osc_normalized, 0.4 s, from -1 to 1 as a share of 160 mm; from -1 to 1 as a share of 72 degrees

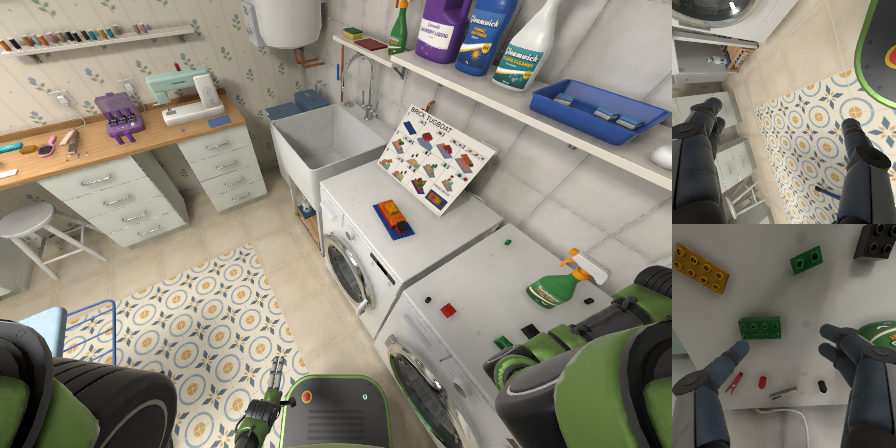R 236 -713 928, 1 -2 -100, 85 53 0, 77, tips 0 -48 145, 12 47 146, -12 46 147. L 202 219 512, 72 0 -69, -69 0 -72, 126, tips 0 75 145, 12 -74 147, -12 -74 147. Base. Head 0 52. Camera 106 -2 1595, 62 0 -78, 0 -100 0

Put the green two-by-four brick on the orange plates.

[-0.098, -0.094, -0.059, 0.013, -0.003, -0.016, -0.23, 0.000, 0.000, 0.000, 0.000, 0.000, 0.000, 0.000, 0.000, 0.000, -0.001, -0.002, 0.001, 0.000, 0.000, 0.000, -1.00, 0.000, 0.000, 0.000, 0.000, 0.000, 0.000, 0.000, 0.000, 0.000, 0.000, 0.000, 0.000, 0.000, 0.000]
